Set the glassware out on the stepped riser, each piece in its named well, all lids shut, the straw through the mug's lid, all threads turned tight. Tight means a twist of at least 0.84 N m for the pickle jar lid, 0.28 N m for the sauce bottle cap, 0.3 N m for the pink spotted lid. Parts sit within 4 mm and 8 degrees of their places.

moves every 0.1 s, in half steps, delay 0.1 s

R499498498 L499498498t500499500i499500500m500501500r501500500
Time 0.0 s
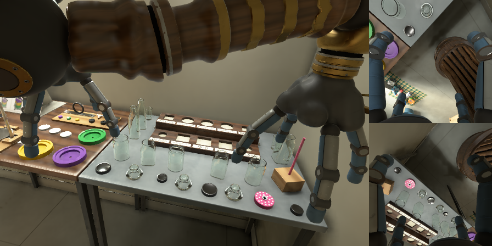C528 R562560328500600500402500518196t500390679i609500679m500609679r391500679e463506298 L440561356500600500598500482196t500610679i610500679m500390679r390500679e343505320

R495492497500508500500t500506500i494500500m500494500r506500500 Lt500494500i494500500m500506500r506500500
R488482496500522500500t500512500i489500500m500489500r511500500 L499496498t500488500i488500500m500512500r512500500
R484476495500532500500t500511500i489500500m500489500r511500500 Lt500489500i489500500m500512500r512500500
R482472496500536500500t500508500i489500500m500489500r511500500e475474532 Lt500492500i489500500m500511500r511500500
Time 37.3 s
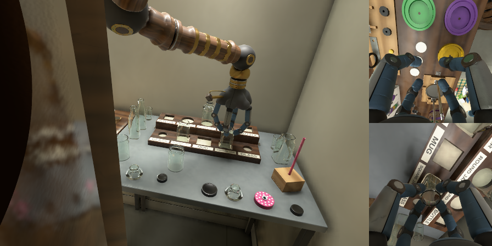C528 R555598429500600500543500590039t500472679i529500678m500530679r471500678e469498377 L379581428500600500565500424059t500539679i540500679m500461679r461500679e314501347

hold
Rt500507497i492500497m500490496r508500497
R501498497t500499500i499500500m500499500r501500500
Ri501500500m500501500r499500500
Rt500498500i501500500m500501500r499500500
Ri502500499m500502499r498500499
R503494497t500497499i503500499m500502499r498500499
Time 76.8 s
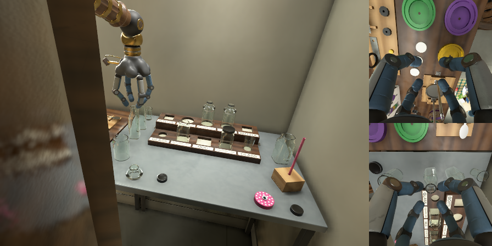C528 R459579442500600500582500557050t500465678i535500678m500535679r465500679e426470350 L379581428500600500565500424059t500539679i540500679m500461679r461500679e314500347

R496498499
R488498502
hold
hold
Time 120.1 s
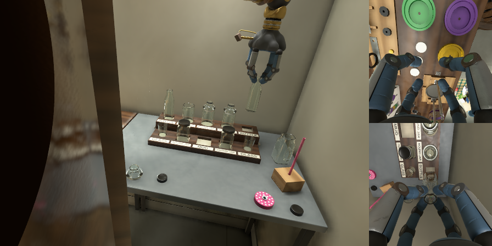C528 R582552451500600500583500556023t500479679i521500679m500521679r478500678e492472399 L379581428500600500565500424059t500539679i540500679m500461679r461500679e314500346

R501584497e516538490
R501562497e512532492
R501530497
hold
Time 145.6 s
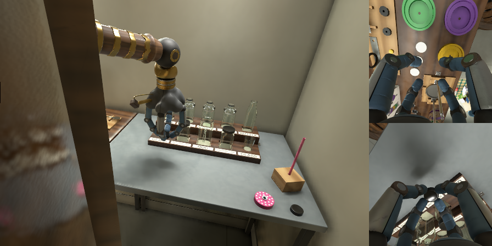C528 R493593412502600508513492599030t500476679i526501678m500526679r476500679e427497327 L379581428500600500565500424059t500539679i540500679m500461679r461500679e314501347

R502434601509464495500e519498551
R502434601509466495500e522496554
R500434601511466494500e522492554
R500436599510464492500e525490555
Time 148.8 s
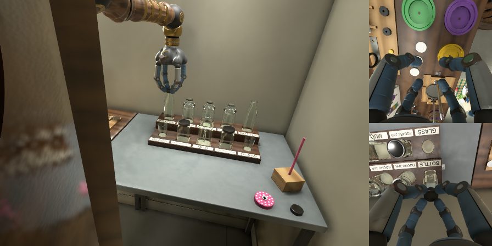C528 R493572468500600500450500587030t500476679i526501678m500526679r476499679e453489371 L379581428500600500565500424059t500539679i540500679m500461679r461500679e314500347

Rt500506497i493499496m502492496r507501497
R501504497t500505498i494499497m502494497r505501498
R501508497t500504498i495499498m501495498r503501499
R499512498i496500499
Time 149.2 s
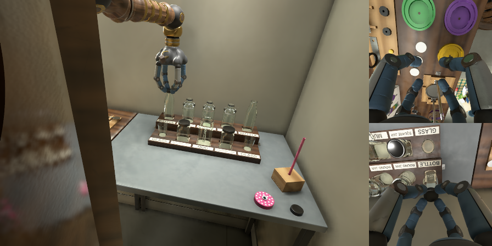C528 R493572468500600500450500587030t500476679i526500678m500526678r476499679e453489371 L379581428500600500565500424059t500539679i540500679m500461679r461500679e314500347

R499514498t500503498i497500499m500496499r502500499
Rt500503499m500497499
Rr502500499
R501506497t500502499
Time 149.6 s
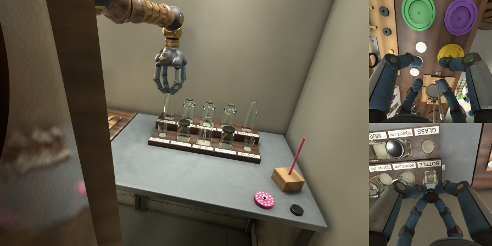C528 R492573468500600500451500587031t500476679i526500678m500526679r476499679e453489371 L379581428500600500565500424059t500539679i540500679m500461679r461500679e314500347

Ri498500499m500497499
R501504496500504500500t500504499i496500499m500496499r503500499
R501504496500530500500t500508497i490500496m501490496r510500496
R501504497500560500500t500513494i483500492m500482492r517500492e501486510
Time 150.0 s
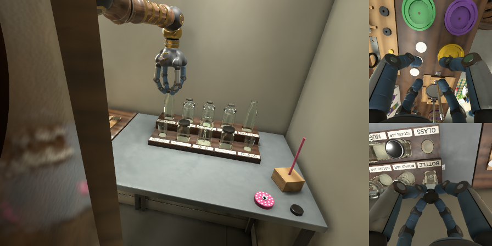C528 R492573468500600500454500589031t500476679i526500678m501526679r476500679e453489371 L379581428500600500565500424059t500539679i540500679m500461679r461500679e314501347

R501506497500582500500t500515492i481500490m500479489r520500489
R499506496500594500500r519500490e497478511
R499504496500598500500
R501504497500600500500i481499490
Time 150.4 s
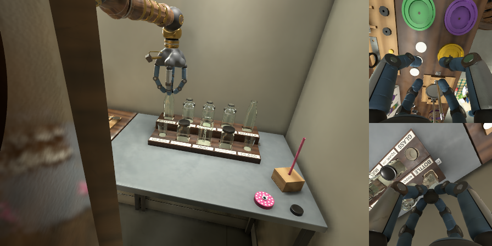C528 R492574468500600500515500599029t500477678i525501678m501525678r477499678e452486373 L379581428500600500566500424059t500539679i540500679m500461679r461500679e314501347

R501504497501600502500e502482512
R499504498501598502500
R499504498500598500500e501482510
R499504498500600500500
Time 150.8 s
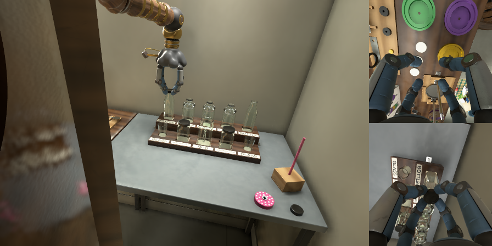C528 R492574468500600500578500563029t500477679i525500678m502525678r477500678e451481374 L379581428500600500565500424059t500539679i540500679m500461679r461500679e314500347

R499504498500600500500i481501490m496480489
R501504497500596500500e503486509
R501504497500582500500i481505490m494480490r518495491
R499504498500564500500i481508490m493481490r518492490
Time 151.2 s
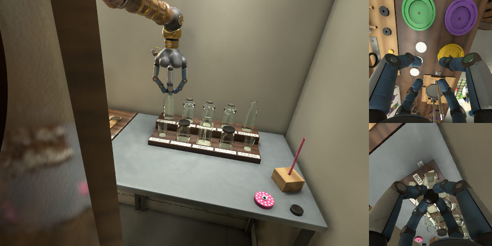C528 R492574468500600500600500497028t500477678i524496678m504525678r477504678e450478375 L379581428500600500565500424059t500539679i540500679m500461679r461500679e314501347

R501504497500538500500
Ri482511490m491480490r518489490
hold
Rt501514493i482513491m489480490r518487491
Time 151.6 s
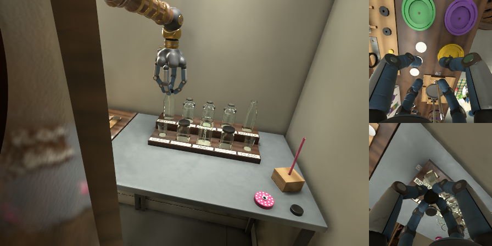C528 R492574468500600500597500475028t500478678i524495677m505525678r477505678e450477376 L379581428500600500566500424059t500539679i540500679m500461679r461500679e314501347

Rt501510494i486505493m492485492r514496493
R501502496500496500500t500503499i495503498m497494498r505499498
R501500496500492500500t500499500i501499500m500499499r500504499
Rt500498500i502500500m500500499r499504499
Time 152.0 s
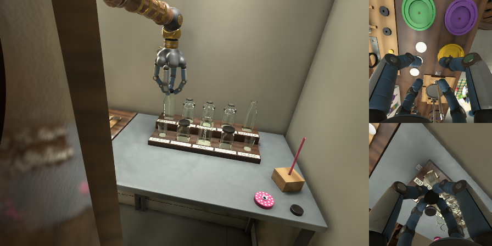C528 R492574468500600500598500478030t500478678i525495677m505527679r477501678e450477375 L379581428500600500566500424059t500539679i540500679m500461679r461500679e314501347

Rt500497500i502500500m500500499r498504499
Rt500497500i502500500m500501499r498503500
Ri502500500
Rt500502500i500505501m494501500r501495501
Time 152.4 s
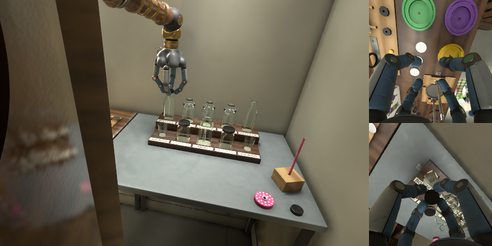C528 R492574468500600500598500479035t500475678i527495678m506529678r474505678e450477375 L379581428500600500565500424059t500539679i540500679m500461679r461500679e314501347

R503498497500502500500t500504501i498505501m494501501r503495501
R503500497500504500500i497504501m495501501r504496501
Rt500504500i501502500r505499500
Rt500501499i499501499m500499499r502500499
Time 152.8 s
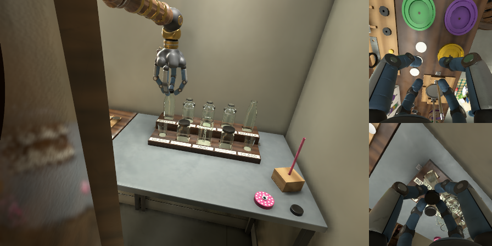C528 R492574468500600500597500477033t500478679i527499679m500530679r476500679e450477375 L379581428500600500566500424059t500539679i540500679m500461679r461500679e314501347

R503498497501492502500t500504498i493501497m500494498r506500497
R504498499501482502500t500507496i487501494m500489495r510500494e510498509
R504498499500474500500t500506497i489501495m500491496r509500495
R501498497500472500500i490500496m501492497
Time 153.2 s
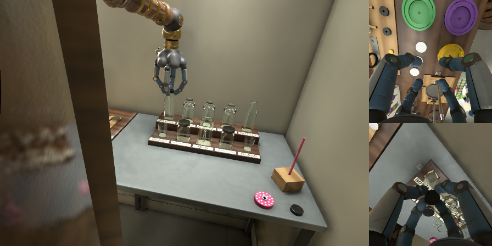C528 R492575468499600500599501486030t500479678i526499678m499529678r477499679e450477375 L379581428500600500566500424059t500539679i540500679m500461679r461500679e314501347

R501498497500476500500t500506497m503492497r510502495
R503498497500480500500t500507497i489498496m504491496r511503495
Rt500506497i490499495m503491496r509502495
Rt500505498i490500496m501492497r508501496
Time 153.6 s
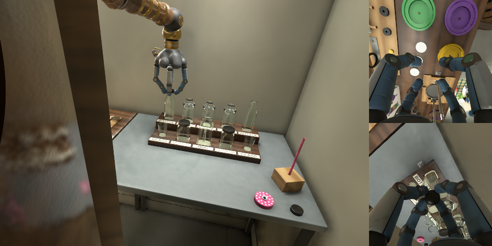C528 R492575468500600500600500502030t500479678i526499679m500529678r478500678e450478375 L379581428500600500565500424059t500539679i540500679m500461679r461500679e314500347

hold
hold
R501496497t500502499i495500498m500496498r504500498
Rt500500499i499500500m500499500r501500500
R501496497t500499500i501500500m500501500r499500500
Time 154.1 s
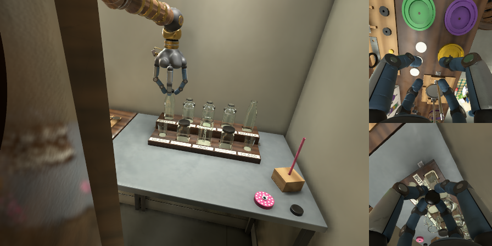C528 R492574468500600500600500503031t500479679i527498679m500529679r478501678e450478375 L379581428500600500565500424059t500539679i540500679m500461679r461500679e314500347

R501496497t500499500i501500500m500502500r498500500
R501496497t500498499i502500499m500502499r498500499
R501492497t500497499i503500499m500503499r497500499
R503474497t500489500i508501500m500508500r491500500
R506458494500498500500t500488501i508501500m500508501r490500501e492478503
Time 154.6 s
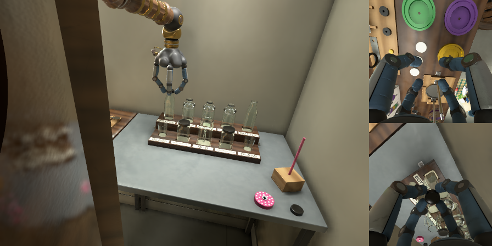C528 R492574468500600500600500503036t500476678i529498679m500532678r475500678e450478375 L379581428500600500565500424059t500539679i540500679m500461679r461500679e314500347

R520456477500496500500i504501500m500505501e487478498
R537468458500492500500m500500501e484488491
R562484433500488500500m500498500
R579496414500486500500m500497500
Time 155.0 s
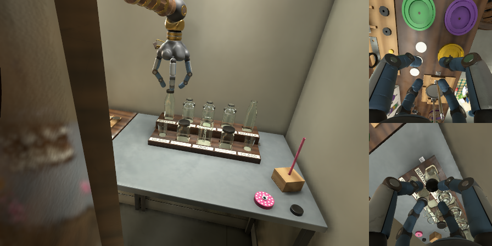C528 R494566465500600500600500505054t500465679i536499679m500539679r466500679e446474373 L379581428500600500565500424059t500539679i540500679m500461679r461500679e314501347

R587502407500484500500
R587502407498482501500e498522488
R586502406497482499500e504522492
R588504405497482499500e508528493
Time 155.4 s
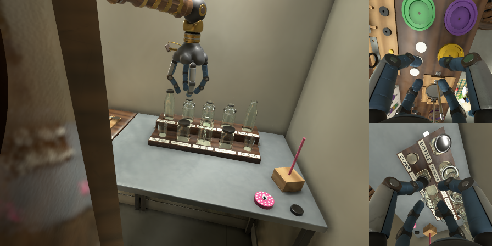C528 R513565444499600501598501518052t500464679i536500679m500536679r465501679e443478369 L379581428500600500565500424059t500539679i540500679m500461679r461500679e314501347

R588504405497482499500e514532497
R588504405498484501500e520532502
R586502406498484501500e525534504
R586502406497484499500e532538506
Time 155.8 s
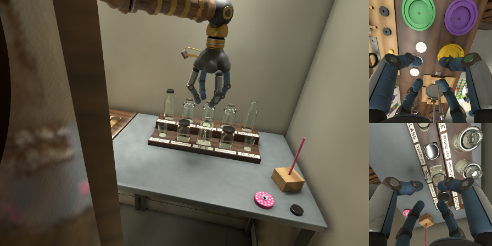C528 R532566424500600501595500532052t500464679i536500679m500536679r465501679e445484367 L379581428500600500565500424059t500539679i540500679m500461679r461500679e314501347

R586504406497482499500e536542507
R586504406500482500500e544544511
R586508406500484500500e550546511
R586514406498484501500e556550511
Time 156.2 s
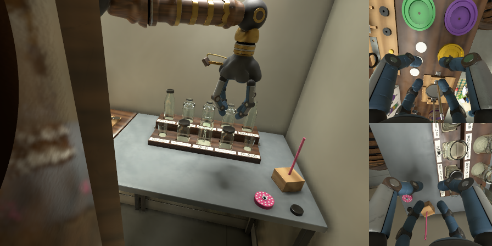C528 R548566406500600500590500543052t500464679i536500679m500536679r465501679e453493369 L379581428500600500565500424059t500539679i540500679m500461679r461500679e314501347

R582516411498484501500e559550507
R579520414500484500500e560552503
R576526418500486500500e561552499
R573532421499486498500e563554494
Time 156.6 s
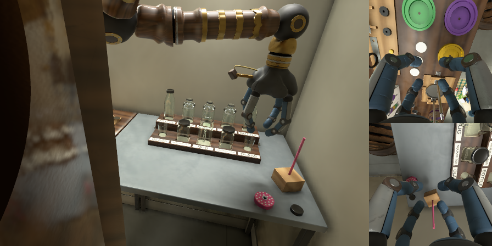C528 R568570385499600500584500555052t500464679i535500679m500536679r465501679e466504371 L379581428500600500565500424059t500539679i540500679m500461679r461500679e314500347

R566538427499486498500e558550491
R560542433500488500500e555546488
R552544442500490500500
R548550448500492500500
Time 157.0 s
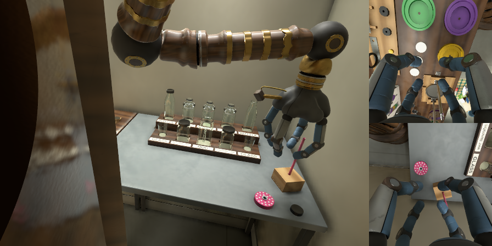C528 R583578369500600500577500563052t500464679i535500679m500536679r465501679e480515369 L379581428500600500565500424059t500539679i540500679m500461679r461500679e314501347

R542554454500492500500
R535558461500492500500
R529562467501494497500
R525564473501496497500
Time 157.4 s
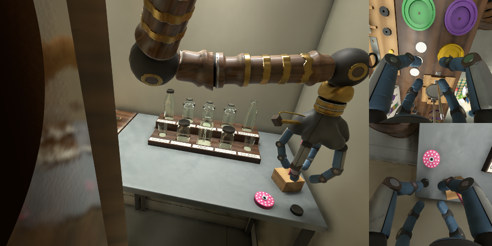C528 R592590359499600500573501568052t500464679i535500679m500536679r465501679e489524364 L379581428500600500565500424059t500539679i540500679m500461679r461500679e314500347

R518570479
R515574482500498500500
R511568488
R506554492
